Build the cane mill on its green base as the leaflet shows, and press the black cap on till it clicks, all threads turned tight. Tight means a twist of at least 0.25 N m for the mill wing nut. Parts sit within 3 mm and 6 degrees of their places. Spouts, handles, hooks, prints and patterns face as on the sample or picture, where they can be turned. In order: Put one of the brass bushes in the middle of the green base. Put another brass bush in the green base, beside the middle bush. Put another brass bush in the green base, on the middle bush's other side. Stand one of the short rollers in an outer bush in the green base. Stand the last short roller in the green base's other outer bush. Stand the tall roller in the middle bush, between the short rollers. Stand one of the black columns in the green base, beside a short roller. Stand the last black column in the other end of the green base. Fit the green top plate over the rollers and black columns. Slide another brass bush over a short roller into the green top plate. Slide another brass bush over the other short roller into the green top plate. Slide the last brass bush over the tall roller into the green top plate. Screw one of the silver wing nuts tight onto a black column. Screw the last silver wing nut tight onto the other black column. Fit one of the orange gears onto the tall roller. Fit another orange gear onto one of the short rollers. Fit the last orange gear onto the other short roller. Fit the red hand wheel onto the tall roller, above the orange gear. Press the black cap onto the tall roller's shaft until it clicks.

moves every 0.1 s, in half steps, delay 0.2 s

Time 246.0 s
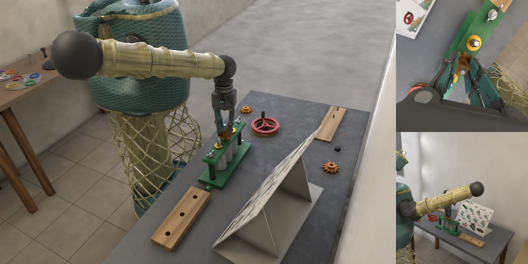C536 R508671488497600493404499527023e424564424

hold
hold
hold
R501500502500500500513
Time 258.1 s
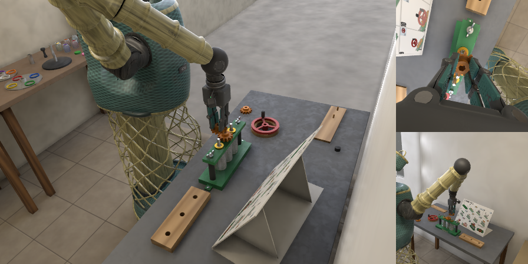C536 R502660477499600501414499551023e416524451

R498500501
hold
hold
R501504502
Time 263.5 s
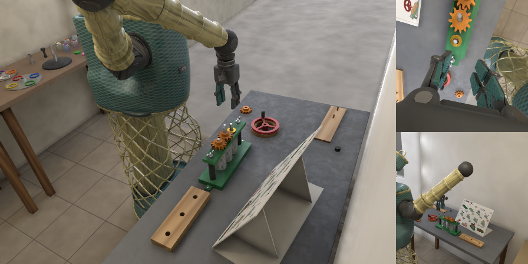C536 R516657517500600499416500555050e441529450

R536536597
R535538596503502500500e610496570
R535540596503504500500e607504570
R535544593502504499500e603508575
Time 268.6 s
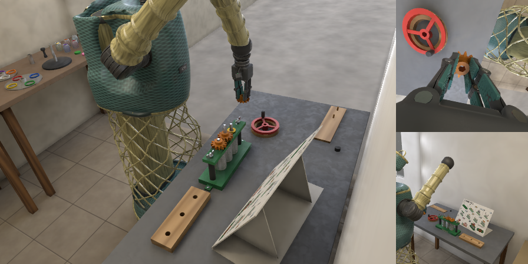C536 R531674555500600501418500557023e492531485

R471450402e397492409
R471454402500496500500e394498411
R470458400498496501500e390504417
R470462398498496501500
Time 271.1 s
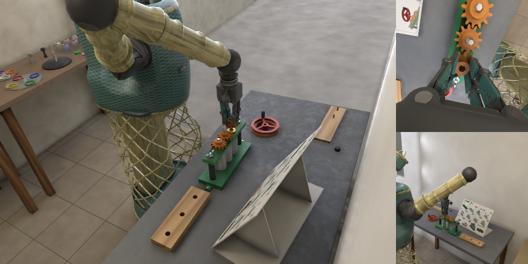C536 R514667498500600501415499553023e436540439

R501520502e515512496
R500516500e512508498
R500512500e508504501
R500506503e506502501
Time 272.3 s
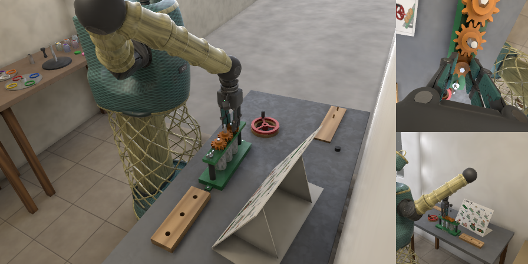C536 R515673498500600501415499553037e440543438

hold
R501478502
R503456503500502500500
R513446513500510500500
R526452522500518500493e509476521
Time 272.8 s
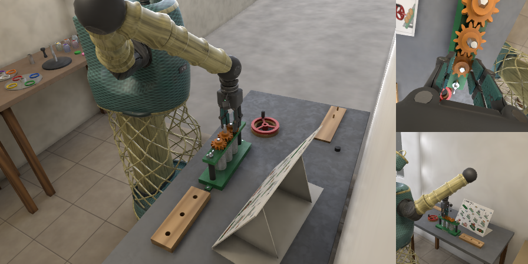C536 R515670498500600501415499553036e437541439

R543468530500526500500e534476529
R549484535500532500500e553476536
R550496536500534500500e564478540
R550502536500536500500e567482541
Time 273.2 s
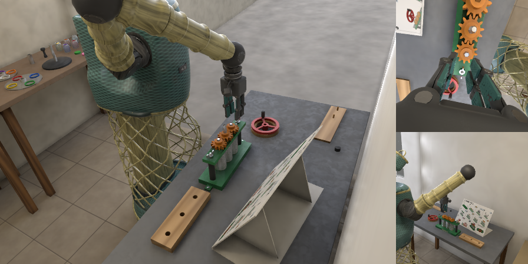C536 R521662503500600501424500565029e443535446

R550510536500534500500e568484542
R550514536500534500500e568488545
R549520537502534499500e568492545
R549524537500534497500e568494545
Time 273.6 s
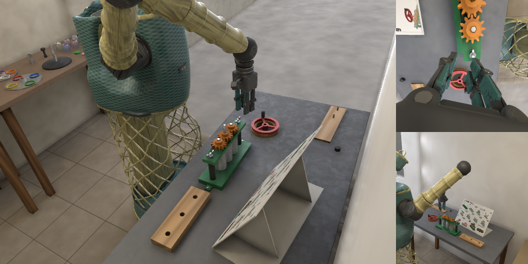C536 R532663511499600500444499583029e458531455

R550528536499534498500e569498547
R550532536500534500500
R550540536502534499500
R549548535500534497500
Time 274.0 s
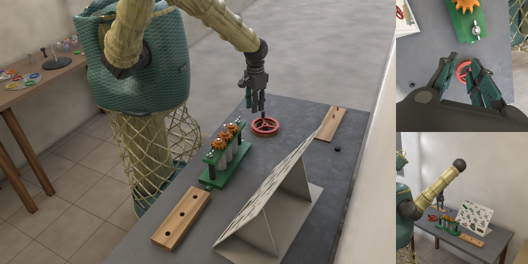C536 R543669519499600500467500594030e474531465

R545564533500532497500
R541572531500528497500e579530549
R527568520500518500500
R512556508500508500500
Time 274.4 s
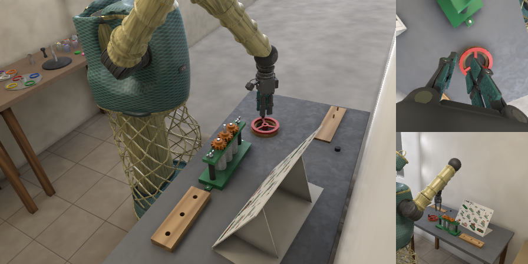C536 R553680526500600500491500600029e491535477

R504530502
hold
hold
hold
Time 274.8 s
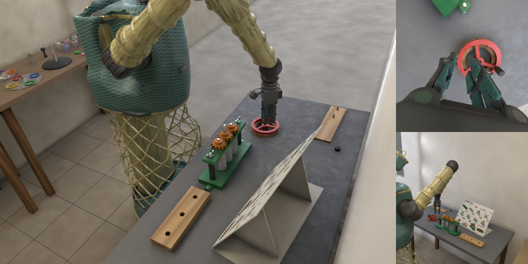C536 R556690528499600500498500600029e497539480

R499522498
R496544498500502500500
R497558500e531528513
R499558498e534530513
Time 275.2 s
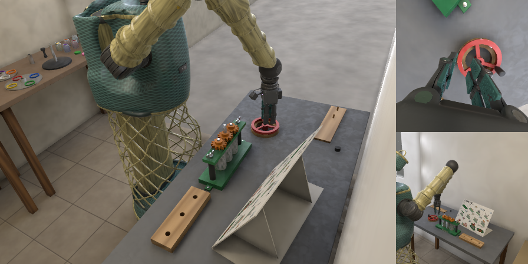C536 R555693528500600500498500600030e499541482

R499550498e529526513
R500534500e520518509
R500518500e511510507
R500504500e504500505
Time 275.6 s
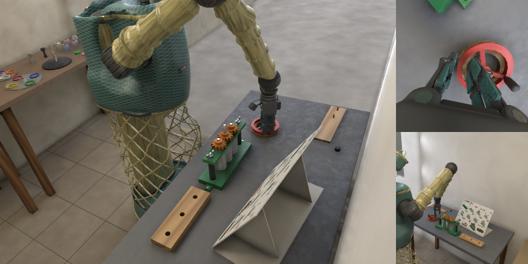C536 R555705527499600500498500600030e505547484

Re500498503
R500498500499500498470
R500500500
hold
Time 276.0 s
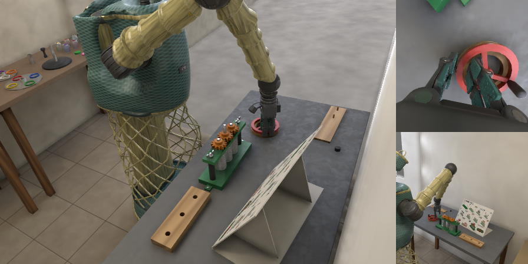C536 R555706527500600500498500600029e506547485

hold
hold
hold
R500474503
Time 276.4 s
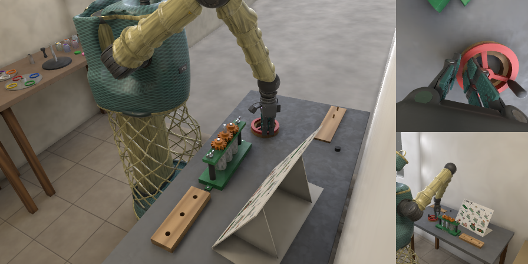C536 R555706527500600500498500600017e506546485

R498444501e464474475
R496412498503492500500e440462456
R489394493503484500500e425456450
R485392491503476500500e421460448
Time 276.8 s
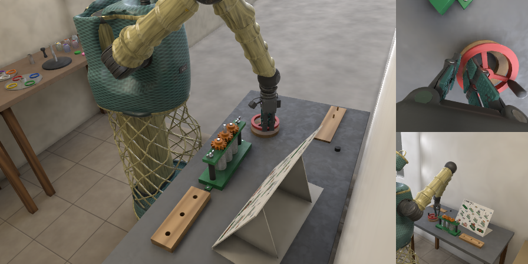C536 R555696527500600499496501600017e500541482

R482402491501468502500e424472446
R481420490501464502500e433484447
R480436485501464502500e441492453
R480446485501462502500e448496455
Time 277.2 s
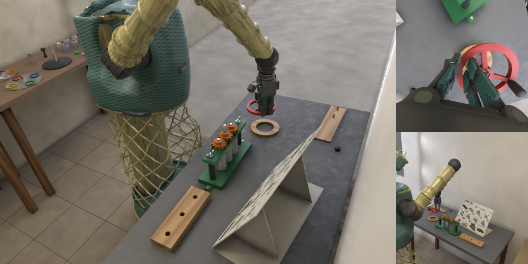C536 R551675525500600499474501596017e484533472

R480454488501462502500e452502457
R480460488502462499500e455504462
R480464488502464499500e458506462
R478468489501464502500e462508464
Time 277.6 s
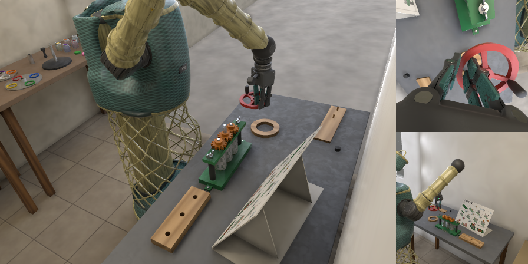C536 R547666522500600500447501585017e473533463

R478472489501462502500e465512467
R480474488501462502500e465512467
R480476488501464502500e468514467
R480478488501464502500e469514471
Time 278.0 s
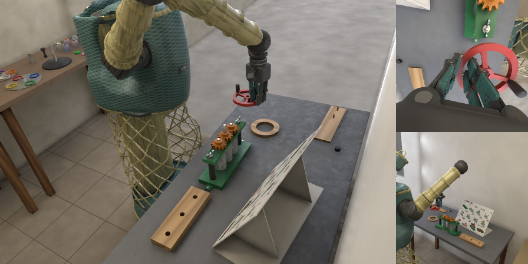C536 R543659519501600500426501567017e465534456

R480480488501464502500e469514471
R480480488501462502500e470516473
R480482488501462502500e473516473
R478484489500464503500e473516473
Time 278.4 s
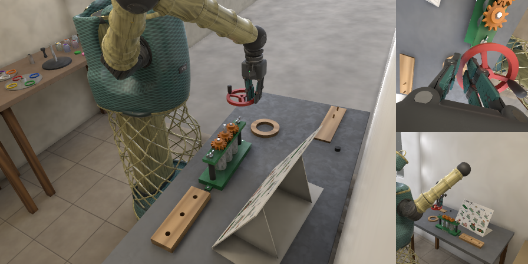C536 R538655516501600500410500543017e458537450

R478486489500464503500
R481486490501464502500
R481486490501464502500
R480488488498462501500
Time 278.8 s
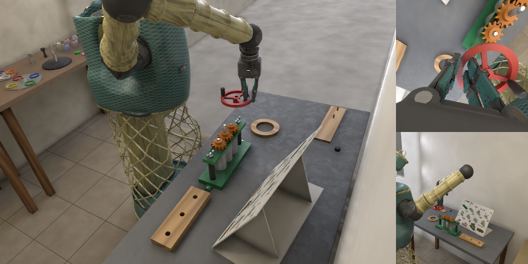C536 R534653514500600500401500517017e452540445

R480490488498462501500e475520476
R480490488501464502500
R480492488501464502500
R480492488500462503500
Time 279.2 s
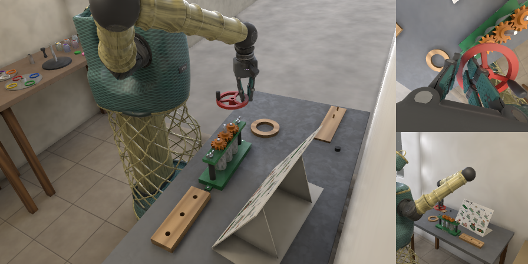C536 R530651511501600500401501488017e446544439

R478494489500462503500
R480494491500464503500
R480496488498464501500e478520482
R480496488498464501500
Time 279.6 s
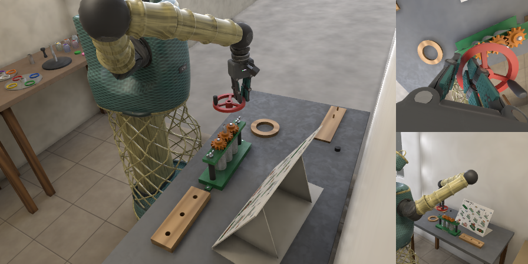C536 R525650508500600501408501461017e440547435

R480498488500462503500
R480498488500462503500
R480500488498464501500
R480500488498464501500
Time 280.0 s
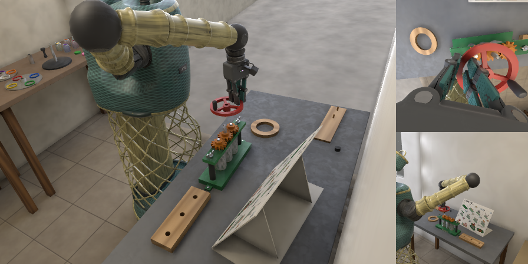C536 R521650505500600501423501436017e435552431

R480502488498464501500e480524482
R480504488500464503500
R480506488500462503500
R480510488498462501500
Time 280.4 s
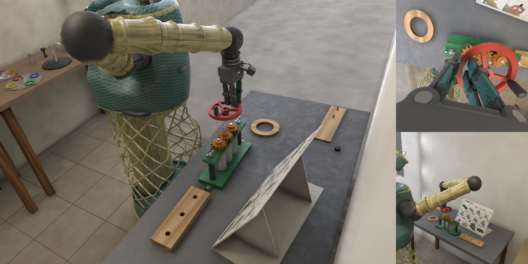C536 R516651503500600501443501418017e429557428

R481512490498464501500
R482520491498470501500
R486524493498474501500
R492516496
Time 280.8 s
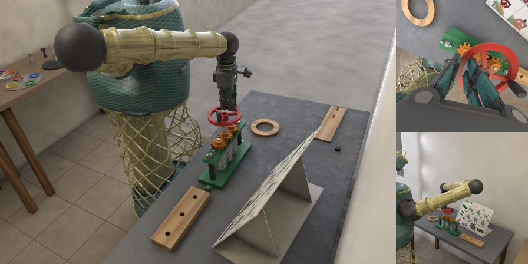C536 R512655500500600501469501405017e425561425

R497504500497496500500
hold
hold
R500496500498500501500
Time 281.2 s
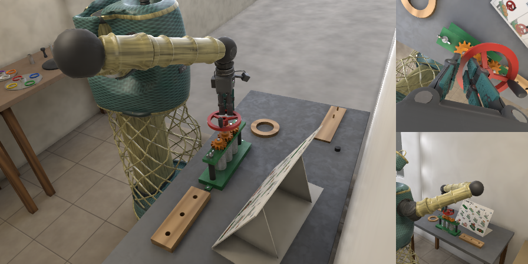C536 R511657500500600501474501404017e425563424

hold
R500502500
R503510500500502503500e505510493
R503520500
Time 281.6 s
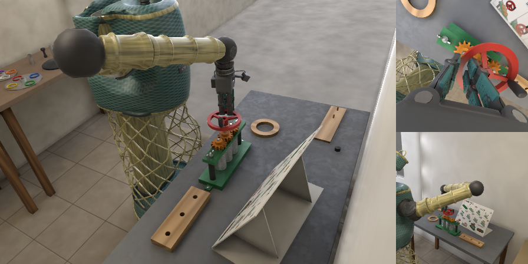C536 R511657499499600501474501404017e425563424

R502526499
R500520500
hold
hold
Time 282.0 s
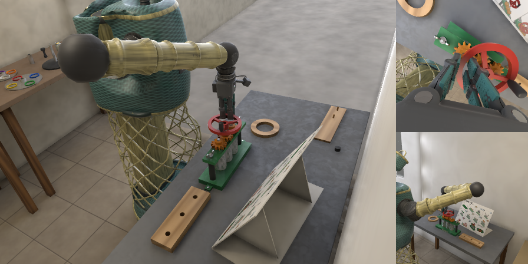C536 R512662499498600502473501404017e427566423

hold
R500508500
R501520502
R501520502
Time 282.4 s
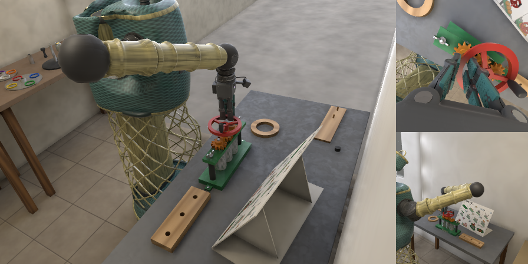C536 R511663499498600502473501404017e427566423

R500514500
R498506501
hold
hold
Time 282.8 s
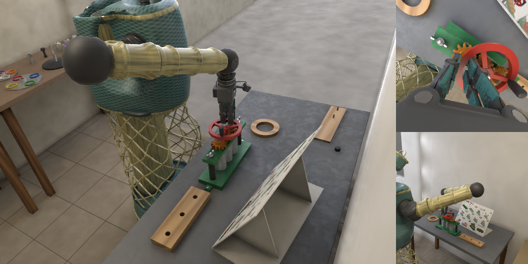C536 R511667499498600501473501404017e429567423

hold
R500504500502500499513
hold
hold
hold
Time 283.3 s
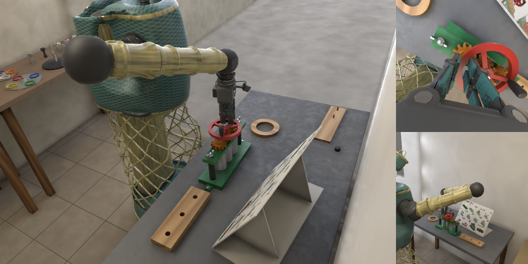C536 R511667499499600502473501404030e429567423

hold
hold
hold
R501476502
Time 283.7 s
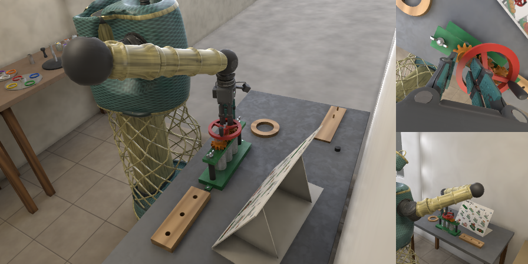C536 R511667499499600502473501404030e429567423

R507452502e489484506
R530446501500498500500e509480511
R557458500498496501512e538478515
R584478498498494501500e565482519
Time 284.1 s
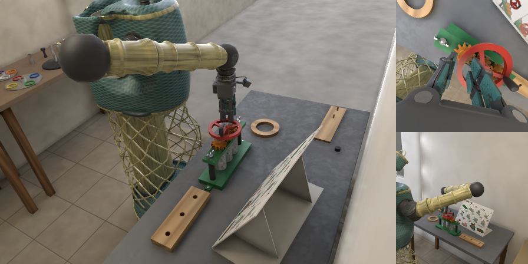C536 R514660499499600502473501404030e428564424

R601494500500494500500e582492521
R605506499500494500500e589498523
R607516498499492498500e589504523
R607522498500492497500e587512524
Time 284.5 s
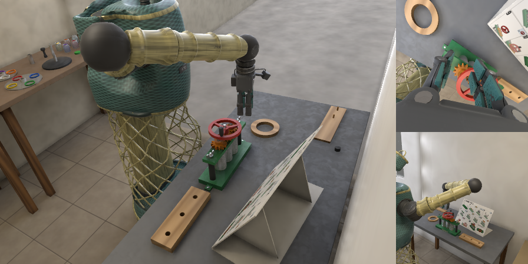C536 R534657499498600501477501403042e445562429

R605526499500494497500e584516524
R602530499499494498500e584522527
R602532499499492498500e583526528
R602534499499492496500e578528529
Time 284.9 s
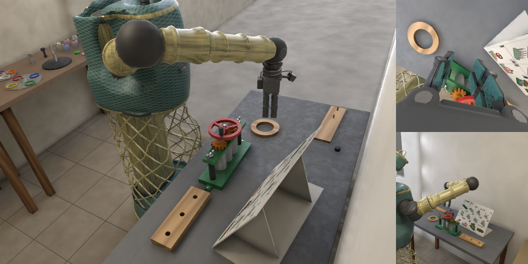C536 R557663498498600501483501402042e464565434

R601536497499494496500e577530530
R600540498499494498500e578538532
R601540497499494498500e578542535
R600544498497494497500
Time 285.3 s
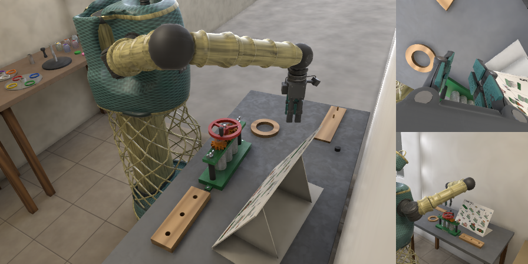C536 R578670498498600501488501401042e481572441

R597546498499494496500
R596548497500492497500
R593552496499492498500e568556542
R588558497497494497500e563560542
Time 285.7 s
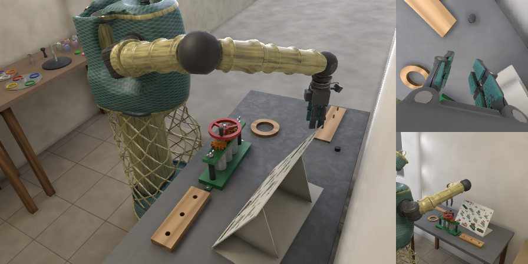C536 R600680497499600501493501400042e497582450

R581562498497496497500e560560544
R558556499499496498500e545550536
R536546499e525538521
R516526497
